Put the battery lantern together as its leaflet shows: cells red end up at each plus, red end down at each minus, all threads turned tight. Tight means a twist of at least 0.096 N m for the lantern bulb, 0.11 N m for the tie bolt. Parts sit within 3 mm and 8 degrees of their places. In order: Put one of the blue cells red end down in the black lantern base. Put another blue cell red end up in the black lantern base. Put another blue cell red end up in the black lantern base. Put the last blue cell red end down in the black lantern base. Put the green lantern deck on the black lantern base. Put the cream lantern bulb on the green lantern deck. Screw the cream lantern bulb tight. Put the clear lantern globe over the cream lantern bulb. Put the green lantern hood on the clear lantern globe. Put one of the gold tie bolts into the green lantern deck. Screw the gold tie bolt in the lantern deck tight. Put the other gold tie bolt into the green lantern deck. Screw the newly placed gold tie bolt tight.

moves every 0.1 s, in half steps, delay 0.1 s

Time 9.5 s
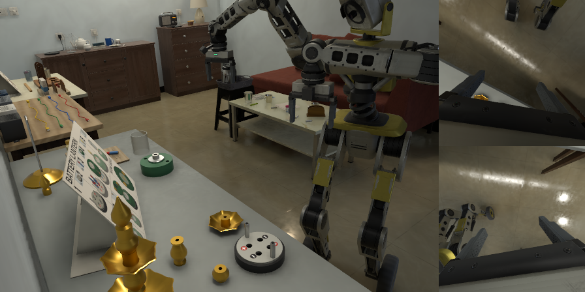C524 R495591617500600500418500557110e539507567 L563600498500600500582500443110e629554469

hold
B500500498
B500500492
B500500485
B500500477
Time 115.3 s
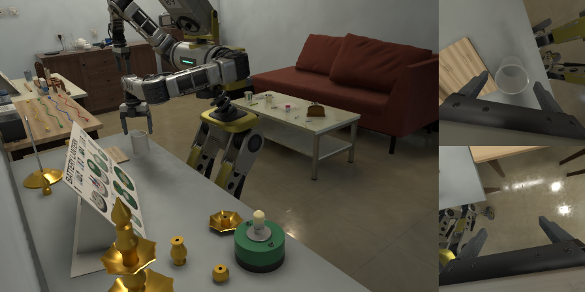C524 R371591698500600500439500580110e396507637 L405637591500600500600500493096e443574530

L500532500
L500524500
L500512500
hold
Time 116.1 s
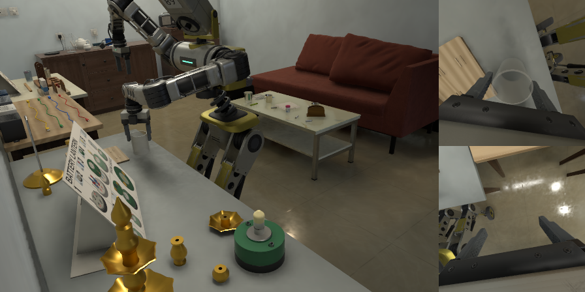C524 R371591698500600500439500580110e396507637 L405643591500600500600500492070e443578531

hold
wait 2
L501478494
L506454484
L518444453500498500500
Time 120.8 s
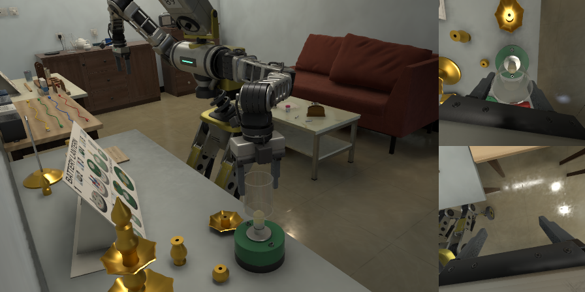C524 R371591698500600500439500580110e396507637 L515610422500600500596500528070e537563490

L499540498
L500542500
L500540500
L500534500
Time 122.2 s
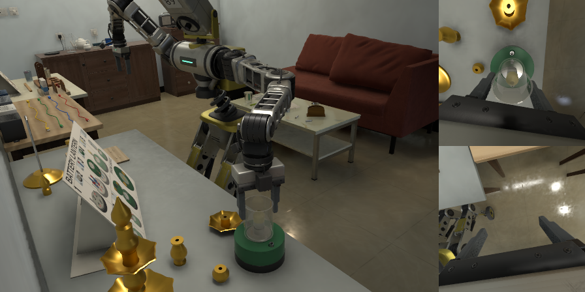C524 R371591698500600500439500580110e396507637 L515626422500600500596500528070e538567491

hold
hold
hold
hold
L500478500
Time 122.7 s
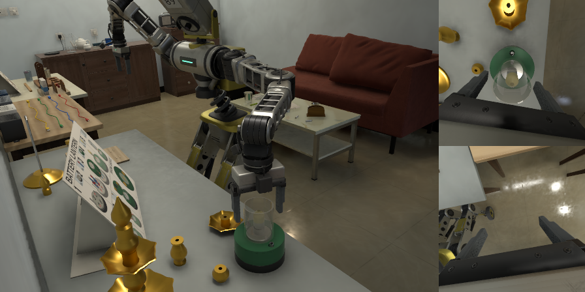C524 R371591698500600500439500580110e396507637 L515627422500600500596500528096e538567491

Re501500502 L497450502e503482500
L481428514500506500500e507478503
L461416528502512499500e506482505
L439418542502518499500e505486504
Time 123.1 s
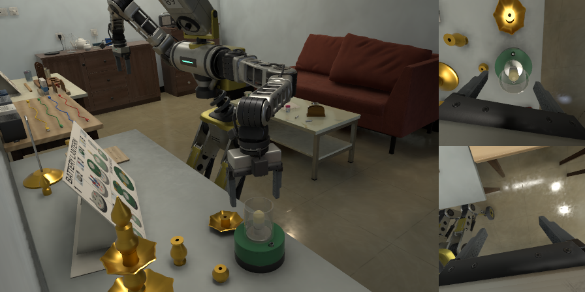C524 R371591698500600500439500580110e397507637 L512614424500600500597500525096e539564491

L421428552500524500500e498484501
L418432557500526500500e492486496
L418432557500526500500
L418432557502524499500
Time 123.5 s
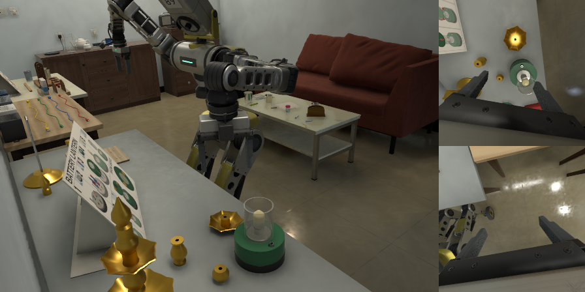C524 R371591698500600500439500580110e397507637 L493596437500600499600500505096e538560491

L416432558503524500500
L418432557503526500500
L419434556501526502500
L427442550500522500500e457462494
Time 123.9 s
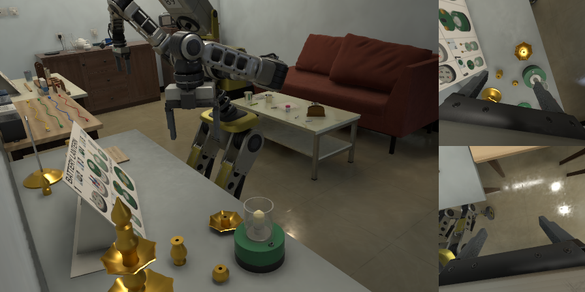C524 R371591698500600500439500580110e397507637 L477583448500600500599500488096e531557489

L439450542502518499500e463454500
L455462530501512502500e471462501
L472478520501508502500e484478502
L487490509
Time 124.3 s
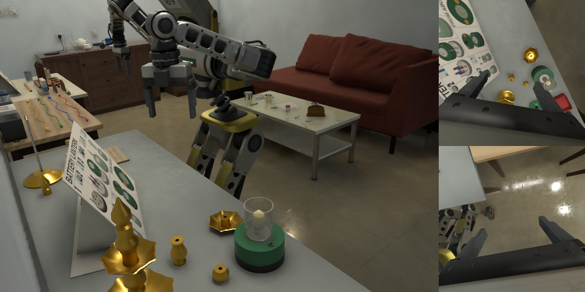C524 R371591698500600500439500580110e397507637 L465573456500600500597500476096e522549488

hold
hold
hold
B500500498
B500500493
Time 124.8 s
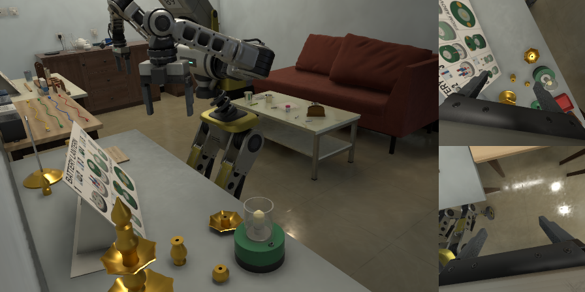C524 R371591698500600500439500580110e397507637 L464572457500600500597500475096e521548488

B500500486
B499500478
R501500502 B499500470
B499500463
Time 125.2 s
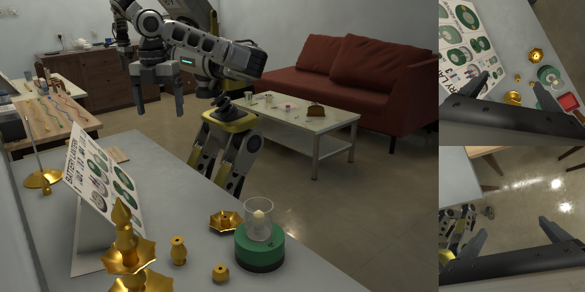C524 R376591704500600500444500583110e398507641 L456572459500600500595500470096e516548487

L497500500 B499500457
B499500451
L499500501500502500500 B499500445
R501500501 B498500439
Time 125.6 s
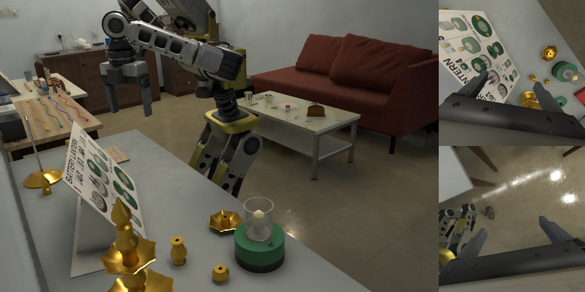C524 R390591719500600500456500590110e403507653 L435572465500600501590500457096e500548484

B498500435
B498500431
B498500427
B498500423
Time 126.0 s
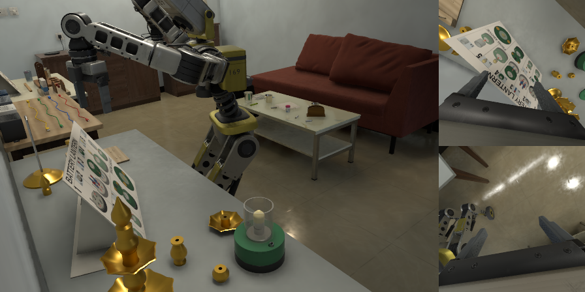C524 R415591737500600500475500597110e413507669 L406572479500600501579500439096e475548485

L499498502 B498500421
B498501420
L500500500 B498501419
R502500501 B498500418
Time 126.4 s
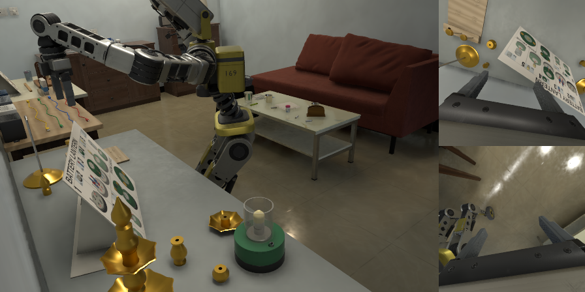C524 R449591751500600500500500600110e430507685 L377572503501600500562500421096e445548492

B498500419
B498500420
B498500422
B498500424
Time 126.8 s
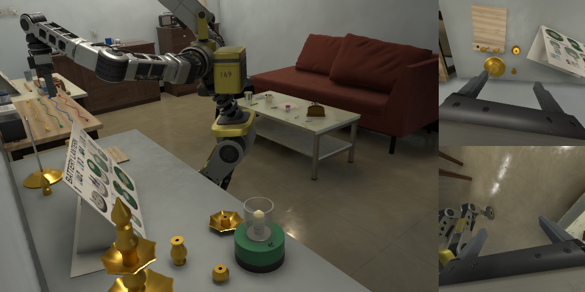C524 R486591756500600500525500597110e451507698 L354572534501600500540500408096e417548506

R498500500 B498500428
B498500432
B498500436
B499500441
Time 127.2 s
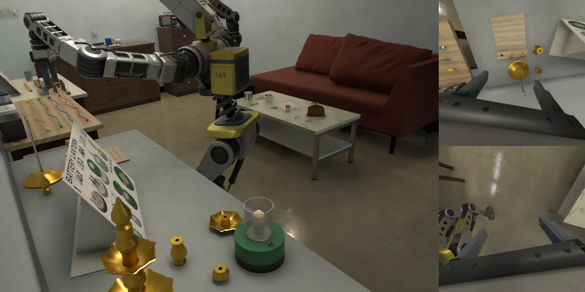C524 R522591753500600500548500588110e477507705 L340572569501600500516500401096e392548530

B499500447
L500500498 B499500453
B499500459
B499500466
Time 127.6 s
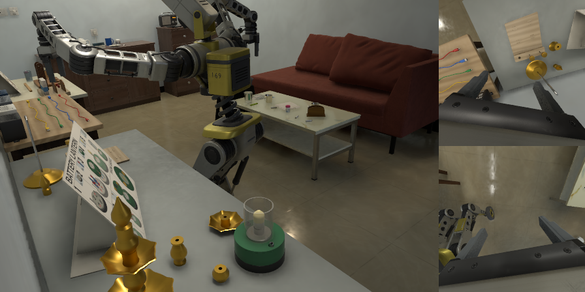C524 R541591747500600500559500581110e488507705 L336572590501600500503500400096e383548542

R498500501 B499500473
L499500498 B499500481
R498500501 B500500488
R498500501 L501500497 B500500495
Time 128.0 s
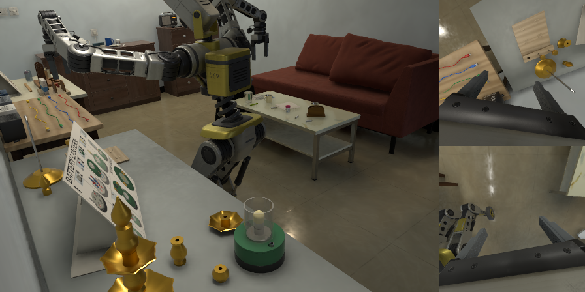C524 R551591743500600500565500576110e497507705 L335572601501600500495500400096e378548551

B495500498
B486500496
B477501493
B468501490
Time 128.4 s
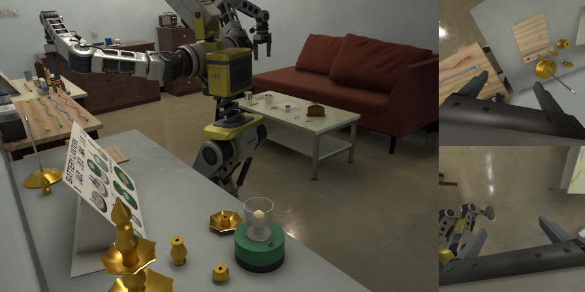C524 R555591740500600500566500575110e500507703 L338572600501600500494500400096e379548551

B459500487
B452500484
B446501482
B441501481
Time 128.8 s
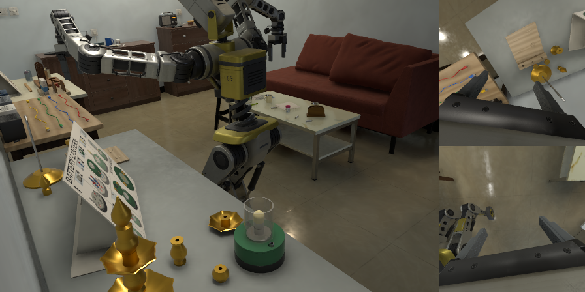C524 R575591724500600500569500572110e516507691 L352572594501600500490500401096e390548544

B437501479
R502500499 B434502478
L500500500 B433502478
B433501479
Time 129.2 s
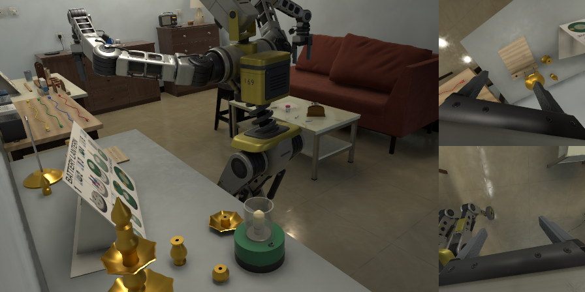C524 R603591699500600500574500568110e542507671 L372572584500600500483500401096e406548531

B435501479
B438501480
B442501481
B448501483
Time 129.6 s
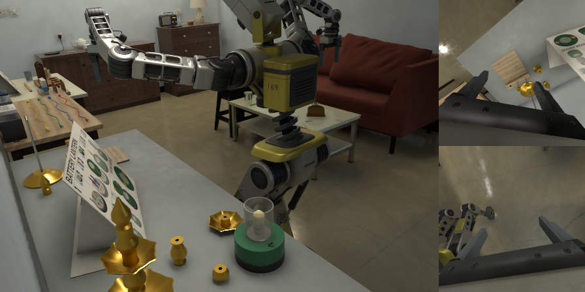C524 R630591672500600500578500563110e567507647 L392572572500600500477500403096e422548517

R498500501 B454501485
B461501487
B469500490
B479500493
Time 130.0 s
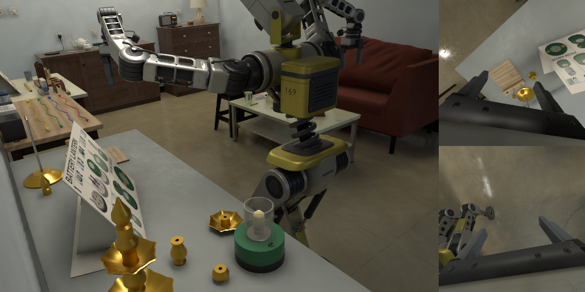C524 R647591652500600501581500559110e584507629 L405572563500600500473500404096e433548507

B488500496
B496500500
B496500508
B492500518
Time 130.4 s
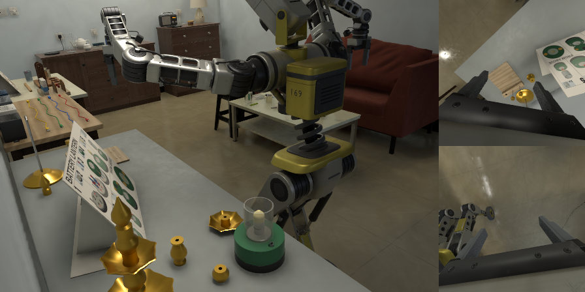C524 R650591648500600500581500559110e589507624 L407572561500600500472500404096e437548503

B485499528
R499498498 L501498494500498500500 B480499538
B475499547
B472499555
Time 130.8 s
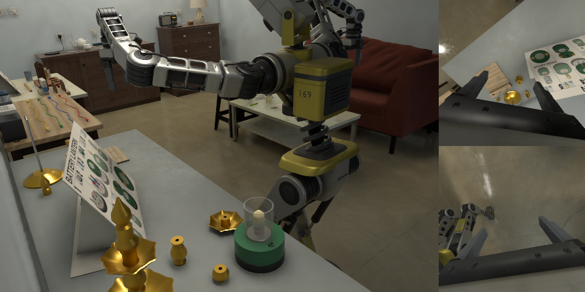C524 R643591651500600500575500566110e585507622 L410572540501600500482500402096e443548488

R500500500 L501500497 B468498562
B466498568
R500500500 B463498572
L499500498 B462498575
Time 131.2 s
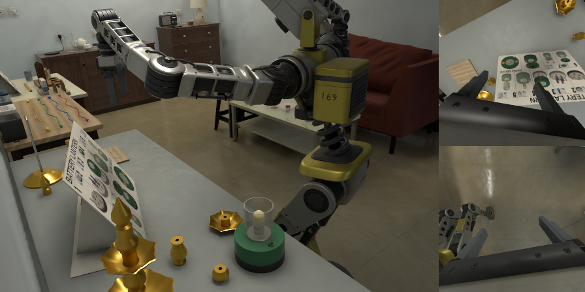C524 R628591654500600500560500580110e577507614 L422572499501600500502500400096e463548456

B461497577
B461497578
B461497577
B462497574
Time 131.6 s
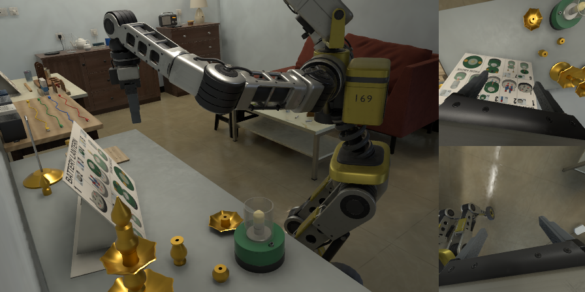C524 R607591653500600500537500593110e568507600 L450572448501600500529500404096e506548415

B465497570
B468498565
B470499559
L498500502 B474499552
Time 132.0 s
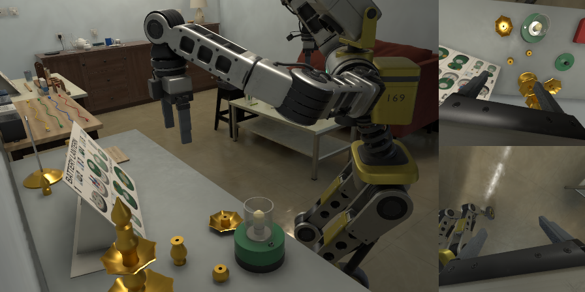C524 R592591649500600500517500599110e565507588 L480572416500600500548500412096e541548395

B478499543
R500502502 B483499533
B488500524
L500500502 B494500514
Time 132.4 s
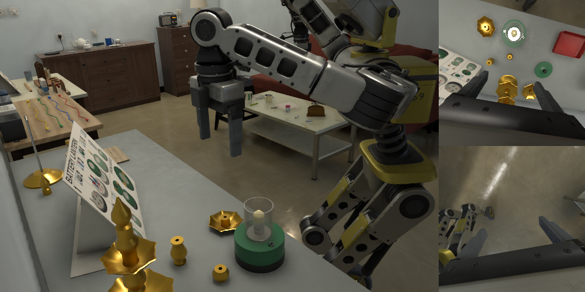C524 R585591646500600500507500600110e564507583 L497572403500600500556500417096e558548389

R502500500 L497502503
hold
hold
hold
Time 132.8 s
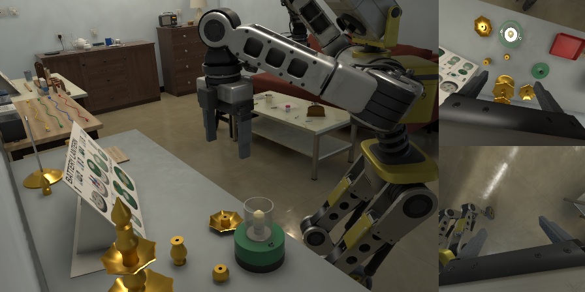C524 R584591645500600500505500600110e564507582 L499572402501600500558500418096e563548388

L505516487500486500460
L509536473500468500460
L515560456500448500465
L518576443500434500500
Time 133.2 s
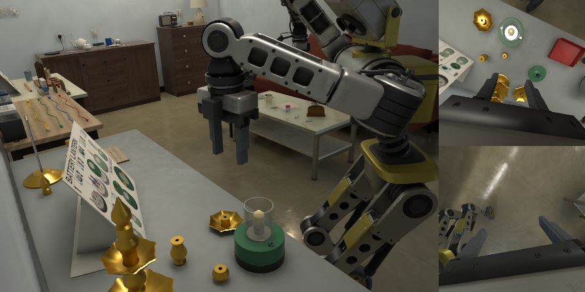C524 R584591645500600500505500600110e564507582 L500577398500600500571500429050e565550386

L520584437500426500500
L522584435500424500500
L522584435500424500500
L522586437500426500500
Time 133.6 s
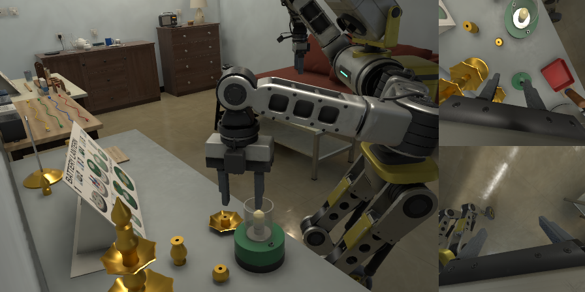C524 R584591645500600500505500600110e564507582 L505596384501600501598500479050e574557381

L520586435498426500500
L520584435498424500500
L522584437500424502500
L522584435500424502500
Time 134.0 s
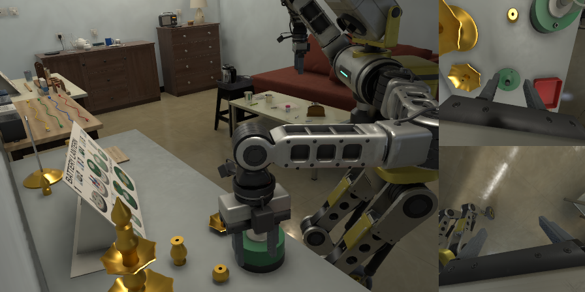C524 R584591645500600500505500600110e564507582 L510615369501600500593499536050e580562378

L522584435500424500500
L522584437500426500500
L518574445498434501500
L516562452498444501500
